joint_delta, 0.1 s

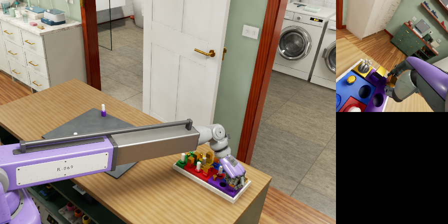R joints 9 82 297 -36 -71 79, 850 -220 72, 1 1 -100, 20 -98 -1, 24, tips 15 28 122, 24 66 123, 7 67 123, -8 28 65, -17 31 56. Torso joints 702. Base. Camera 9 -794 982, 55 66 -52, 78 -62 5

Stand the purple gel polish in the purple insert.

R500500500500500500507t500496500i500503500m500503500r500501505l500501507 B500500500
